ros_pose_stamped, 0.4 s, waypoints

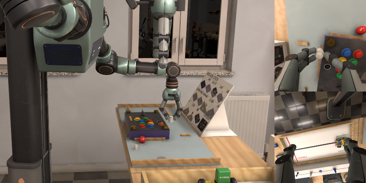R 330 -399 534, 0 0 -100, 0 100 0, 126, tips 0 -75 146, 12 74 147, -12 74 147. L 421 509 112, 1 0 -100, -98 -22 0, 19, tips 0 18 145, 12 -18 146, -12 -18 146. Base. Camera 297 -1227 649, -2 97 -23, 100 3 2
right_pose: {position: {x: 0.3298, y: -0.3987, z: 0.5344}, orientation: {x: 0.000, y: -1.000, z: 0.000, w: 0.001}}
right_gripper: {position: 0.1261}
right_thumb: {thumb_x: 0.0000, thumb_y: -0.0749, thumb_z: 0.1456}
right_index: {index_x: 0.0115, index_y: 0.0737, index_z: 0.1467}
right_middle: {middle_x: -0.0115, middle_y: 0.0737, middle_z: 0.1467}
left_pose: {position: {x: 0.4209, y: 0.5086, z: 0.1124}, orientation: {x: -0.781, y: 0.624, z: -0.003, w: 0.000}}
left_gripper: {position: 0.0194}
left_thumb: {thumb_x: 0.0000, thumb_y: 0.0182, thumb_z: 0.1447}
left_index: {index_x: 0.0115, index_y: -0.0181, index_z: 0.1462}
left_middle: {middle_x: -0.0115, middle_y: -0.0184, middle_z: 0.1458}
base: {forward: 0.0000, left: 0.0000, turn_left: 0.000}

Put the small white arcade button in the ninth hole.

right_pose: {position: {x: 0.3299, y: -0.3988, z: 0.5343}, orientation: {x: 0.000, y: -1.000, z: 0.000, w: 0.001}}
left_pose: {position: {x: 0.3720, y: 0.5717, z: 0.1056}, orientation: {x: -0.763, y: 0.646, z: -0.003, w: -0.001}}
left_gripper: {position: 0.0043}
left_thumb: {thumb_x: 0.0000, thumb_y: 0.0095, thumb_z: 0.1412}
left_index: {index_x: 0.0115, index_y: -0.0094, index_z: 0.1434}
left_middle: {middle_x: -0.0115, middle_y: -0.0126, middle_z: 0.1440}
